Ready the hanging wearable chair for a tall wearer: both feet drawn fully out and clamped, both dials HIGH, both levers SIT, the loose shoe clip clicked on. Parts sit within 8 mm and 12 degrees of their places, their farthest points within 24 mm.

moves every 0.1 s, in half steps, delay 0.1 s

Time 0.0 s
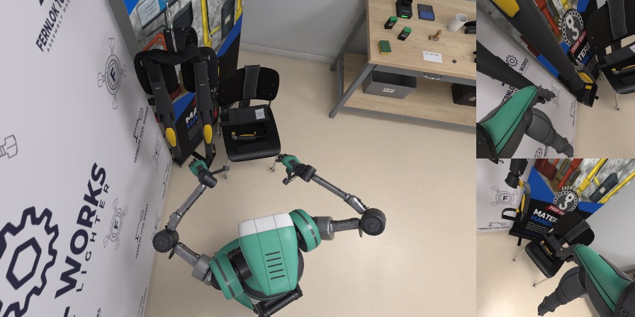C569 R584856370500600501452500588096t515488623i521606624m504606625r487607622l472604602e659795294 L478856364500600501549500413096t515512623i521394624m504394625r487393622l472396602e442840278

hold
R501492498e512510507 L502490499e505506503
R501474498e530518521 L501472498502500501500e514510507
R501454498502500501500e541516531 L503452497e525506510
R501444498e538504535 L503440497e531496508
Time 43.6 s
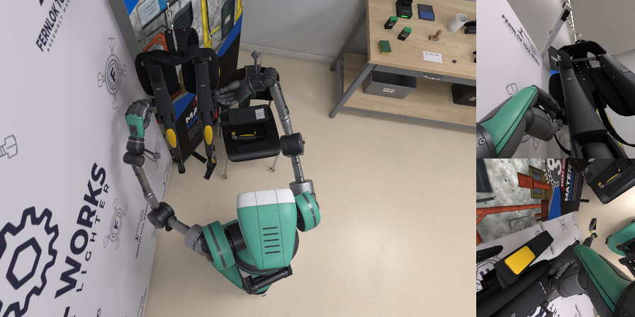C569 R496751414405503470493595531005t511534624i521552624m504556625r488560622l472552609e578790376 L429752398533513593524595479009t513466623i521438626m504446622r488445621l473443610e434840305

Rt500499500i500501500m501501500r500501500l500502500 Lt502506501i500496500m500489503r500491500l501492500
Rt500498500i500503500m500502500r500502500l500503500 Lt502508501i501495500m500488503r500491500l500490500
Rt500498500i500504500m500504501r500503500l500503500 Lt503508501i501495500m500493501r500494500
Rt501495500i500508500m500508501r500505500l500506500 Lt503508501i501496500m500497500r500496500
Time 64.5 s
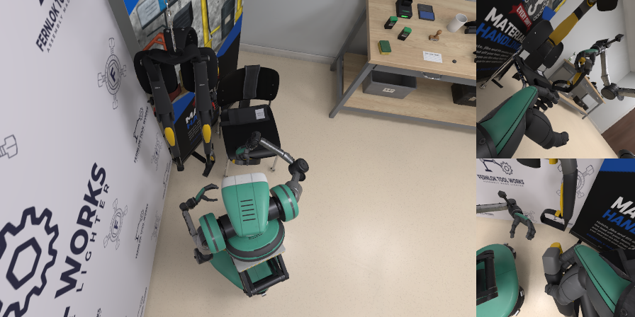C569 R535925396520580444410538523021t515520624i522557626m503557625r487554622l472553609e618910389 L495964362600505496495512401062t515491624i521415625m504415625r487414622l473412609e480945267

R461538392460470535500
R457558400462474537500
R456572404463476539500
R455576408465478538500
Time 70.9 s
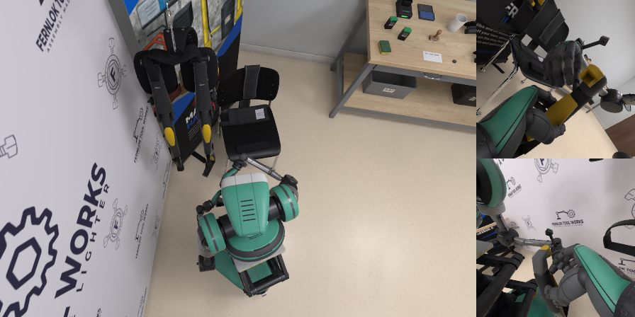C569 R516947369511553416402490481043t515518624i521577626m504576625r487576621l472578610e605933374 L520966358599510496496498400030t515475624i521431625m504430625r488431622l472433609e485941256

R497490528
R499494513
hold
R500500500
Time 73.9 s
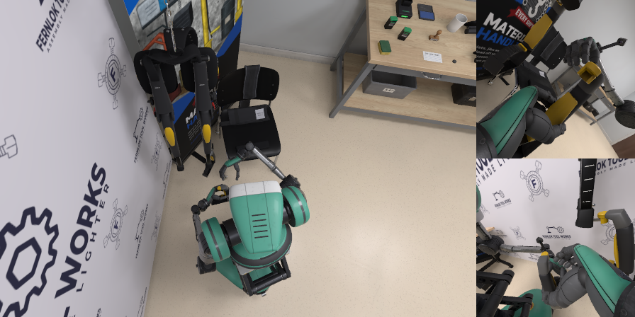C569 R516906373493562422400494504067t515506624i521588626m504588625r487589622l473589609e606905363 L508942359599509513513501401030t517475624i521430625m505430625r487432622l472433609e486915252

R497378482514552492500 L409482507508464498500e500490475
R482394470505552488500l500501500 L409484507506462498500e494490477
R459418453494550483500 L409484507506462498500t500462484e501492481
R437440440480550480500 L409484509506462498500e504494484
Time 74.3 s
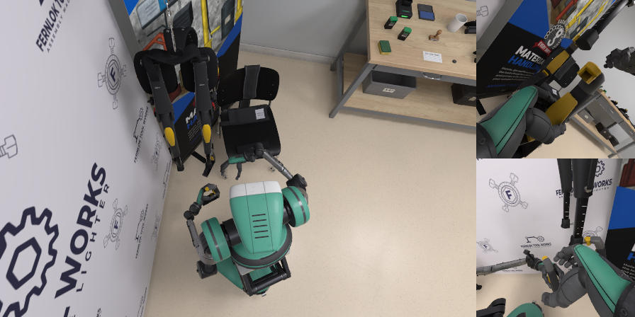C569 R512886368473568432408501539068t515505624i521588626m504588625r487589622l473590609e611902365 L489939361592507538538506408030t517475624i521430625m505430625r487431622l472433609e487913248

R419458428469550477500 L409484509506462498500e498494486
R409468422465550476500 L409484509503462497500
R407470423465550478500e393504509 L411484509503462497500e504496493
R412466434468552481500e390496506 L411482509504462499500e502498493
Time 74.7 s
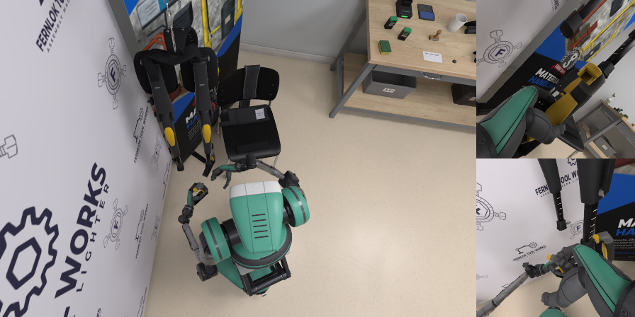C569 R495878354459559431428526564068t515505624i521588626m504588625r487589622l473590609e595902368 L470935364579504561560508421030t516475624i521430625m505430625r487431622l472433609e487912246

R421456459475556490500e410470526 L411484509502462499500e501498498
R430446487487560497500e431438553 L413484508502462499500e498500499
R442434521500564506500e448412571 L420484509502464499500e501502502
R449426542509568512500e453394572 L430486508502468499500e506504507
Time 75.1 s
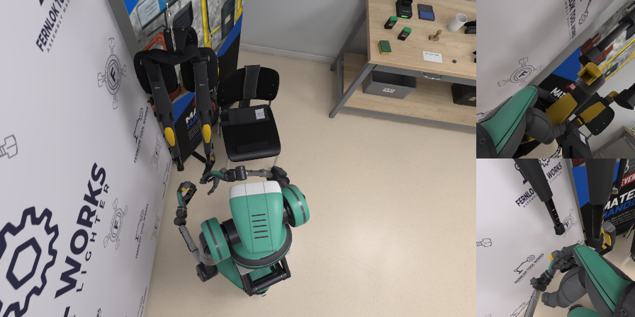C569 R479868350435554446459535584068t515505624i521588626m504588625r487589622l473590609e579892376 L452933366561503579579509439030t516475624i521430625m505430625r487431622l472433609e486912246

R451420556515568517500e451378565 L448488507501476498500e509506512
R451420558517568516500e444372548 L466492505499484498500e508504508
R454428562517564516500e438396522 L482496503
R457438563516558514500e436426500
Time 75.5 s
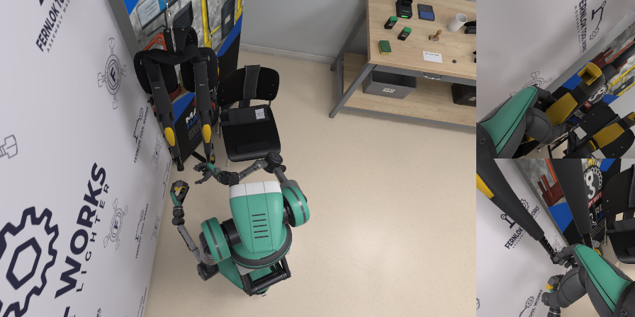C569 R469852364414549488499522598068t515505624i521588626m504588625r487589622l473590609e568869386 L444931367551502586586508449030t516475624i521430625m505430625r487431622l472433609e488913248

R461458566513550511500e446454491
R466472567511542510500e458466490 L502498499
R469484564509536510500e471476491
R473490557508528508500e477482492
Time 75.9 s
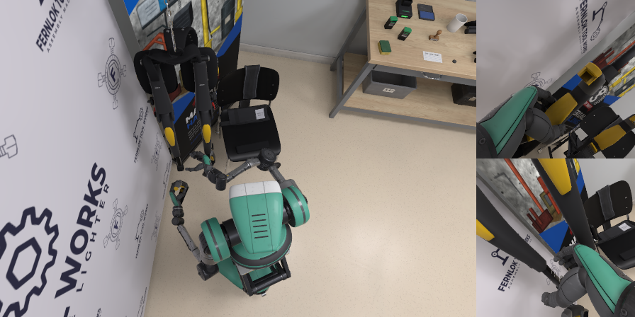C569 R461846378411542519527515595068t515505624i521588626m504588625r487589622l473590609e559861384 L444931367551502586586508449030t516475624i521430625m505430625r487431622l472433609e488913248

R482494542505520505500e486482495
R489498528503514503500e492482500
R495496514
hold
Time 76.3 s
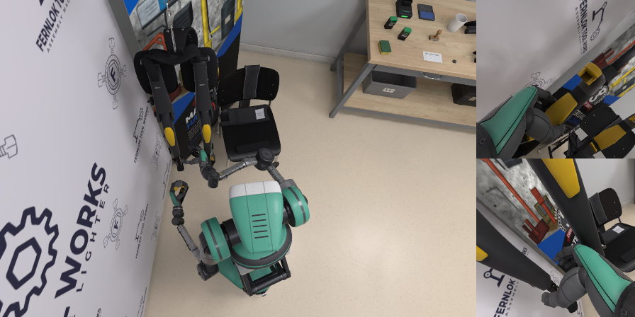C569 R458845385413539529537514592068t515505624i521588626m504588625r487589622l473590609e557858384 L444931367551502586586508449030t516475624i521430625m505430625r487431622l472433609e488913248

hold
hold
R488504503500502500500e496484499
R475510507500504500500e489470499
R461516510500506500500e480462493 Lt500463484
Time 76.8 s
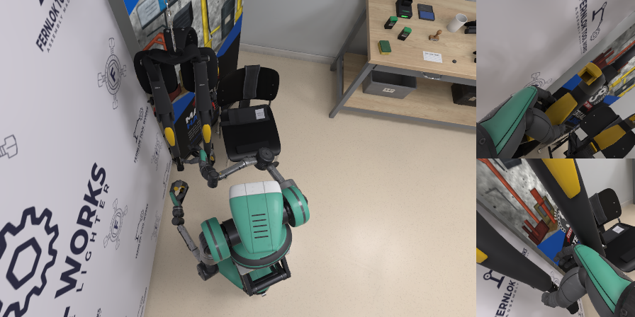C569 R457845385413539530538514592068t515505624i521588626m504588625r487589622l473590609e557855384 L444931367551503586586508449030t516475624i521430625m505430625r487431622l472433609e488913248

R454520514500506500500e477466490
R457516516e476466488
R462514514500502500500e483468490
R472512511e488474493
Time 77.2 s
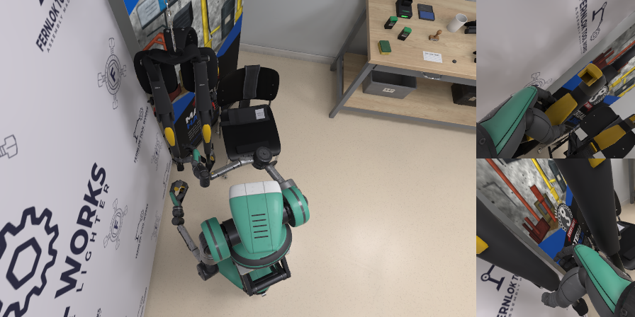C569 R448848388414539533541514590068t515505624i521588626m504588625r487589622l473590609e552848381 L444931367551502586586508449030t515475624i521431625m505430625r487431622l472433609e488913248

R479508507t500503500i500498500m500497500r500497500l500497500e490480494
R491506504t500509500i500492500m500492500r500491500l500491500
Rt500513500i500489500m500488500r500488500l500488500
R500500500t500512500i500489500m500488500r500488500l500488500
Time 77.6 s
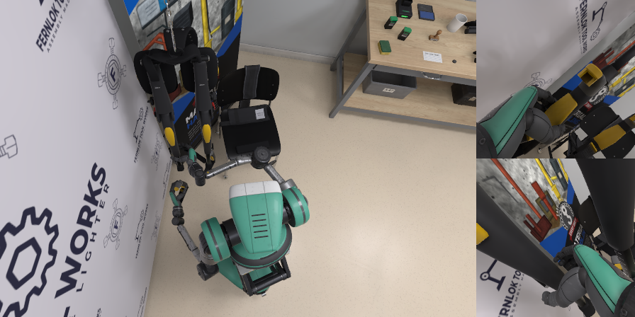C569 R445850390414539533541514590056t515511624i521583626m504582625r487583622l473583609e551846381 L444931367551502586586508449030t515475624i521431625m505430625r487431622l472433609e488913248

Rt500510500i500488500m500488500r500488500l500488500
Rt500497500i500487500m500498500r500488500l500490500
Rt500506499i500498499r500499500l500499500
Rt502526494i499494497m500497498r500501500
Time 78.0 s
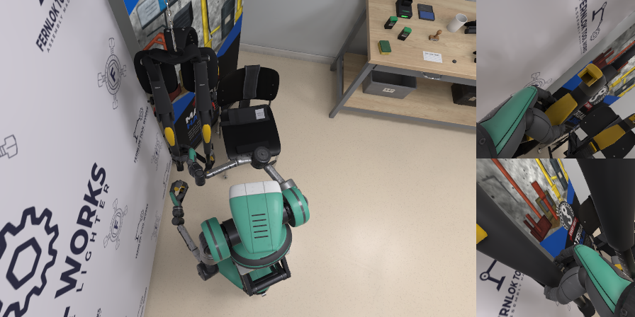C569 R445850390414539533541514590043t515513625i521569626m504574625r487569622l473569609e551846381 L444931367551502586586508449030t515475624i521431625m505430625r487431622l472433609e488913248

Rt503542487i499488496m500492497r500503500
Rt504540486i499483495m500489497r501494498
Rt504539486i499479494m501484496l500499500
Ri499478494r501493498l500497500
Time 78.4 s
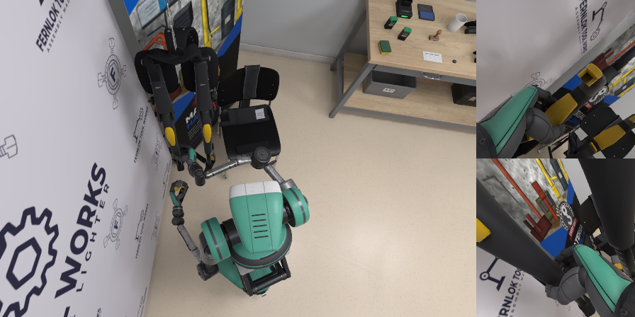C569 R445850390414539533541513590039t515520624i521573625m504576625r487574622l473572609e551846381 L444931367551502586586508449030t515475624i521431625m505430625r487431622l472433609e488913248

hold
Rm500485496r501495499
hold
hold
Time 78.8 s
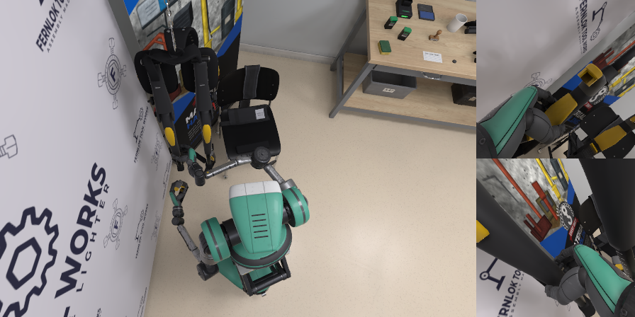C569 R444850390414539533541513590039t515520624i521572625m504575625r487573621l473569609e551846381 L444931367551502586586508449030t515475624i521431625m505430625r487431622l472433609e488913248

L494498518
L488496540501502502500
L477492570501504502500
L471492588499504502500
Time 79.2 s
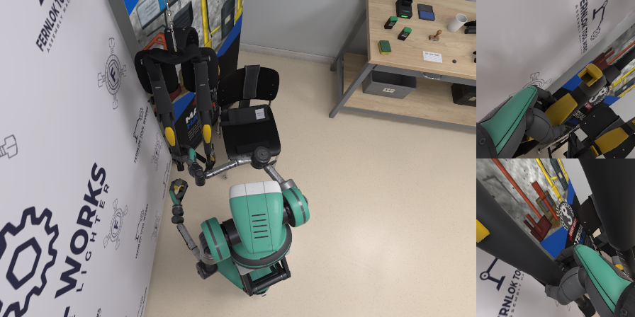C569 R445850390414539533541513590039t515520624i521572625m504575625r487573621l473569609e551846381 L442931372552502585585509448030t515475624i521431625m505430625r487431622l472433609e483915253

L468490597499506502500
L468490597499506504500e437502585
L469486595e443496583
L474480590499502502500
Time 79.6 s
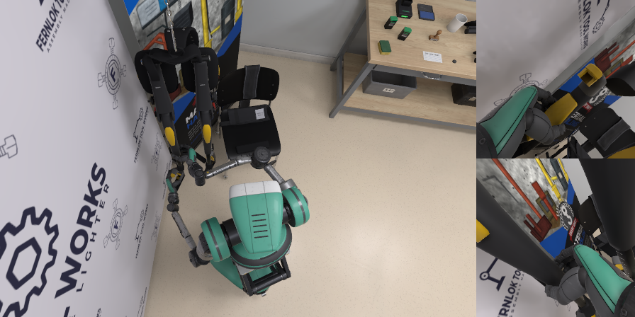C569 R444850390414539533541513590039t515520624i521572625m504575625r487573621l473569609e551846381 L436929391555503583583510445030t515475624i521431625m505430625r487431622l472433609e471916270

L486464572499502502500
L495448553t502462484m500512496r501507498
L506440540
R501498498 L512442532
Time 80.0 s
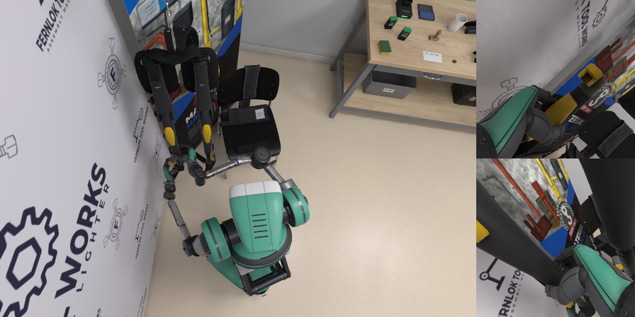C569 R444850390414539533541513590039t515520624i521572625m504575625r487573621l473569609e551846381 L433921405557504582582511443030t515475624i521431625m504430625r487431622l472433609e464914278

L524458523
L536474511
L548488502
L551494499
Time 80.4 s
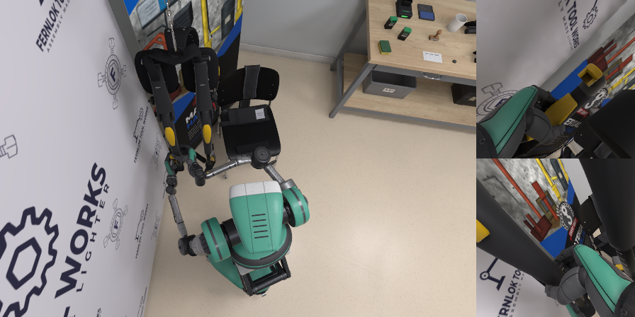C569 R445850390414539533541513590039t515520624i521572625m504575625r487573621l473569609e551846381 L438914409556504583582511444030t515475624i521431625m504430625r487431622l472433609e461912277

L544502495
L533510493
L517514494
L507518494
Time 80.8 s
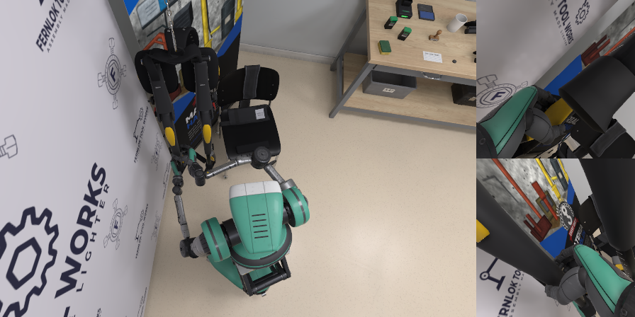C569 R445850390414539533541513590039t515520624i521572625m504575625r487573621l473569609e551846381 L446915408556504583582511444030t515475624i521431625m504430625r487431622l472433609e465914275

L500518494
L501518496
L499514496
L501510498
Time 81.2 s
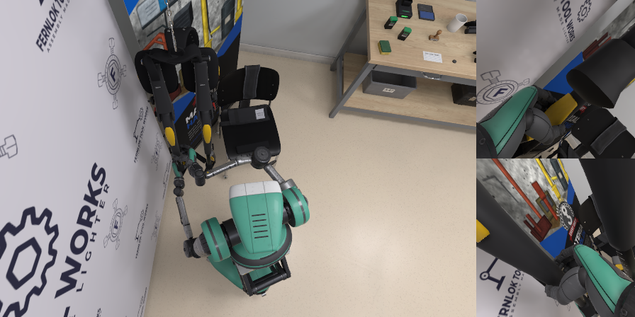C569 R445850390414539533541513590039t515520624i521572625m504575625r487573621l473569609e551846381 L447919407556504583582511444030t515475624i521431625m504430625r487431622l472433609e469915275

hold
hold
hold
R500498500 L500504500t503463484r501506499e498500501
R500496500e502486501 L500508500e501500502
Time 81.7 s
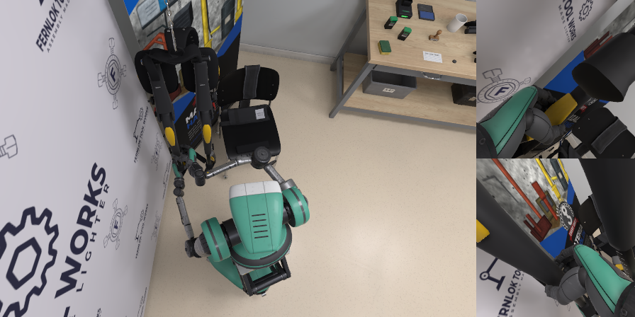C569 R445850390414539533541513590039t515520624i521572625m504575625r487573621l473569609e551846381 L447920407556504583582511444030t515475624i521430625m504430625r487431622l472433609e469916275

R500494500e502478501 L500512500
R500492500e502476501 L500512500
R501490498e500480500 L500514500
R501488498e502478499 L500514500
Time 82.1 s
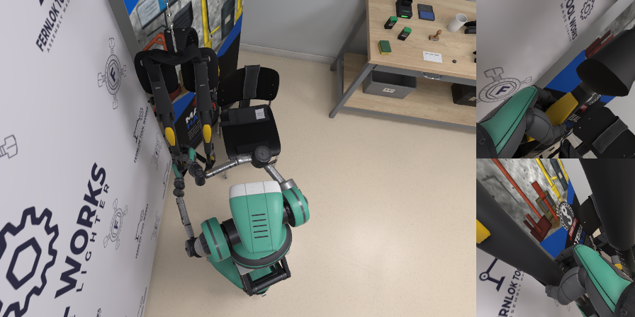C569 R444850390414539534541513590039t514520624i521572625m504576625r487574621l473569609e551842381 L446922407556504583582511444030t517475624i521430625m504430625r488431622l472433609e470916276

R501488498e502478499 L500518500
R501488498e502480499 L502520499
R501488498e502486499 L502520499t498462484i499522492
Rt507538486i500479494m501483495r500494499
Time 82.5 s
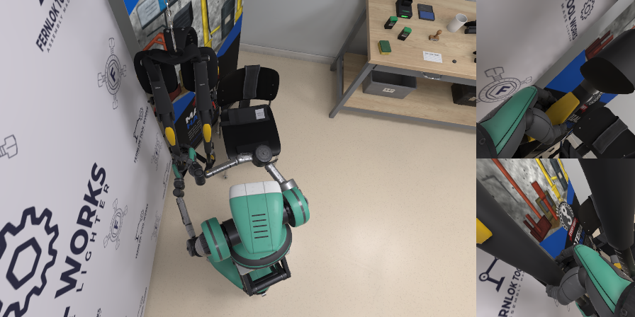C569 R445850390414539534541514590039t513521624i520572625m503576626r487574621l473569609e552839381 L446923407556504583582512444030t519475624i522430625m505431625r488432622l472433609e472917277

hold
hold
R501492496 L502506501
R501494496 L502500499
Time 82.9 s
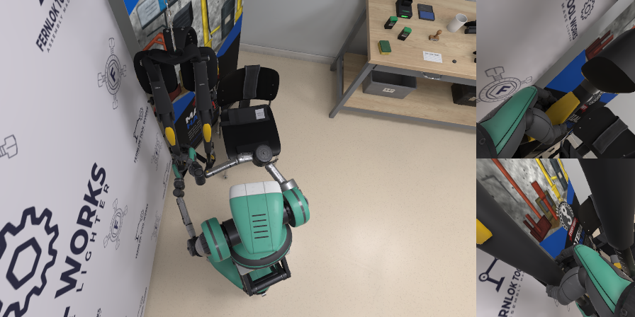C569 R445850390414539533541514590039t513521624i520572625m503576626r487574621l473569609e552838381 L446923407556503583582512444030t519475624i522430625m505431625r488432622l472433609e472916277

R500498494 L502494499
R500500494 L504488499
R501502496
R501500496500500500500
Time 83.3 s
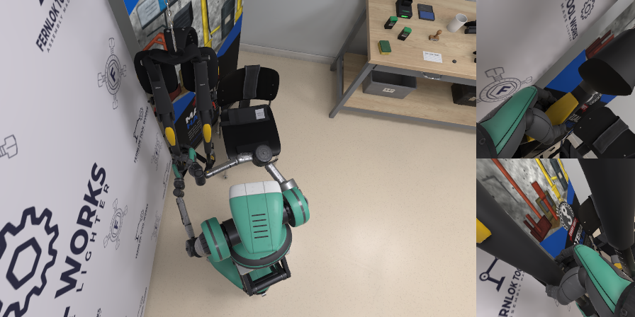C569 R445850390414539534541513590039t514520624i521572625m504576626r487574621l473569609e552839381 L446922407556505583582511444030t516475624i521431625m504430625r488431622l472433609e469916275

R501500498t507538486
L502492499
hold
hold
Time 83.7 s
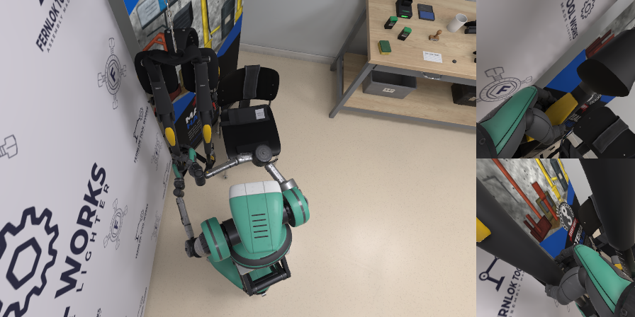C569 R445850390414539534541513590039t515520624i521572625m504576626r487573621l473569609e552839381 L447921407556505583582510444030t516475624i521431625m504430625r488431622l472433609e469916275

L502496499t499463485r501506498
L502500499
R499498498 L502506499
L501510498
